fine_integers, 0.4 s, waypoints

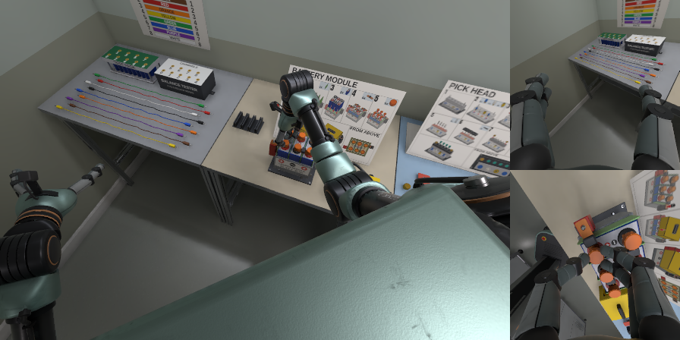R 536 -323 164, 0 0 -100, 41 -91 0, 14, tips 0 -16 145, 12 15 147, -12 15 147. L 530 283 348, 93 4 -37, -5 -97 -25, 126, tips 0 75 145, 12 -74 147, -12 -74 147. Base. Camera 116 -25 801, 47 -20 -86, -39 -92 0
53621,-32269,16367,-30704,-6611,72,1435,0,-1616,14527,1151,1543,14658,-1152,1516,14666,53035,28294,34832,-24434,2790,-16497,12610,0,7513,14545,1152,-7407,14654,-1151,-7407,14653,0,0,0

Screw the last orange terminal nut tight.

53773,-32320,16264,-30356,8163,34,0,0,-798,14192,1152,964,14420,-1151,903,14433,53029,28248,34839,-24430,2791,-16501,12610,0,7516,14543,1152,-7410,14652,-1151,-7410,14652,2,-3,1
